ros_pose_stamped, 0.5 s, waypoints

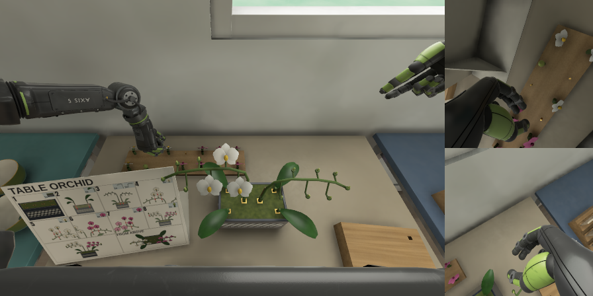R 431 -366 435, -2 55 -83, 44 -74 -50, 25, tips 15 27 124, 23 67 125, 6 67 125, -10 40 66, -21 39 60. L 497 226 152, 45 -38 -81, 81 -20 54, 16, tips 15 -31 125, 23 -62 125, 6 -62 125, -10 -41 65, -21 -39 59. Base. Head 0 54. Camera 96 -1 682, 58 0 -81, 0 -100 0
right_pose: {position: {x: 0.4310, y: -0.3660, z: 0.4349}, orientation: {x: -0.932, y: -0.220, z: -0.058, w: 0.282}}
right_gripper: {position: 0.0246}
right_thumb: {thumb_x: 0.0152, thumb_y: 0.0272, thumb_z: 0.1244}
right_index: {index_x: 0.0233, index_y: 0.0668, index_z: 0.1253}
right_middle: {middle_x: 0.0060, middle_y: 0.0667, middle_z: 0.1251}
right_ring: {ring_x: -0.0101, ring_y: 0.0405, ring_z: 0.0663}
right_little: {little_x: -0.0213, little_y: 0.0393, little_z: 0.0596}
left_pose: {position: {x: 0.4968, y: 0.2257, z: 0.1520}, orientation: {x: 0.773, y: 0.555, z: 0.074, w: 0.299}}
left_gripper: {position: 0.0156}
left_thumb: {thumb_x: 0.0151, thumb_y: -0.0314, thumb_z: 0.1247}
left_index: {index_x: 0.0233, index_y: -0.0619, index_z: 0.1255}
left_middle: {middle_x: 0.0059, middle_y: -0.0620, middle_z: 0.1253}
left_ring: {ring_x: -0.0100, ring_y: -0.0407, ring_z: 0.0655}
left_little: {little_x: -0.0215, little_y: -0.0388, little_z: 0.0595}
base: {forward: 0.0000, left: 0.0000, turn_left: 0.000}
head: {pan: 0.002, tilt: 0.948}

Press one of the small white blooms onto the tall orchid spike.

right_pose: {position: {x: 0.4312, y: -0.3659, z: 0.4350}, orientation: {x: -0.932, y: -0.220, z: -0.058, w: 0.282}}
right_gripper: {position: 0.0247}
right_thumb: {thumb_x: 0.0152, thumb_y: 0.0268, thumb_z: 0.1239}
right_index: {index_x: 0.0232, index_y: 0.0671, index_z: 0.1253}
right_middle: {middle_x: 0.0060, middle_y: 0.0659, middle_z: 0.1249}
right_ring: {ring_x: -0.0102, ring_y: 0.0406, ring_z: 0.0665}
right_little: {little_x: -0.0210, little_y: 0.0388, little_z: 0.0589}
left_pose: {position: {x: 0.5207, y: 0.2483, z: 0.0874}, orientation: {x: 0.698, y: 0.647, z: 0.109, w: 0.286}}
left_gripper: {position: 0.0160}
left_thumb: {thumb_x: 0.0152, thumb_y: -0.0315, thumb_z: 0.1247}
left_index: {index_x: 0.0233, index_y: -0.0615, index_z: 0.1257}
left_middle: {middle_x: 0.0053, middle_y: -0.0623, middle_z: 0.1252}
left_ring: {ring_x: -0.0100, ring_y: -0.0407, ring_z: 0.0656}
left_little: {little_x: -0.0212, little_y: -0.0388, little_z: 0.0595}
base: {forward: 0.0001, left: 0.0000, turn_left: 0.000}
